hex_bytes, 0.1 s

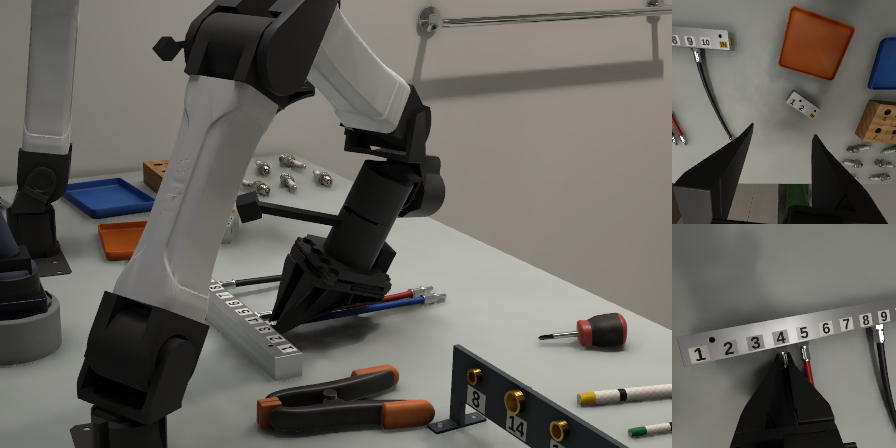R -52 458 1112, -40 91 4, -46 -24 86, 10. L -130 323 1419, -1 100 1, -34 -2 94, 75. Camera 1278, 1 30 95, 100 -2 0

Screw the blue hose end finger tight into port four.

80180B7FF9E47F48ADFFA800801800800800800000
